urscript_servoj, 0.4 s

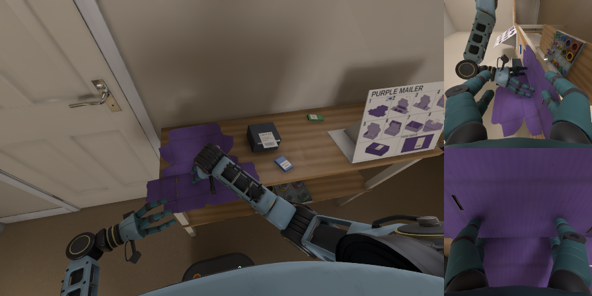R joints 17 4 -42 98 2 -94 -49, 456 -29 821, 31 1 -95, -1 100 0, 112, tips 19 -67 131, 19 66 131, -19 66 131, -19 -66 131. L joints -29 5 14 109 96 -84 -99, 316 121 874, 28 -95 -10, 0 11 -99, 84, tips 19 50 131, 19 -50 131, -19 -50 131, -19 50 131. Torso joints 732. Base. Head -12 53. Camera 124 -14 1424, 59 -12 -80, -20 -98 0
servoj([0.2941, 0.0653, -0.7295, 1.7122, 0.0391, -1.6471, -0.8467]) # right
rq_move(0) # right
set_thumb([0.019, -0.067, 0.131]) # right
set_index([0.019, 0.066, 0.131]) # right
set_middle([-0.019, 0.066, 0.131]) # right
set_ring([-0.019, -0.066, 0.131]) # right
servoj([-0.5025, 0.0916, 0.2384, 1.9002, 1.6757, -1.4682, -1.7312]) # left
rq_move(64) # left
set_thumb([0.019, 0.050, 0.131]) # left
set_index([0.019, -0.050, 0.131]) # left
set_middle([-0.019, -0.050, 0.131]) # left
set_ring([-0.019, 0.050, 0.131]) # left
set_torso([0.732])
set_base([0.000, 0.000, 0.0000])
set_head([-0.2007, 0.9212])

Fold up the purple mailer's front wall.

servoj([0.2889, 0.0664, -0.7323, 1.6732, 0.0396, -1.6079, -0.8454]) # right
set_thumb([0.019, -0.066, 0.131]) # right
set_index([0.019, 0.067, 0.131]) # right
servoj([-0.4762, 0.0347, 0.1479, 1.7799, 1.6079, -1.4141, -1.8395]) # left
rq_move(63) # left
set_thumb([0.019, 0.051, 0.131]) # left
set_torso([0.731])
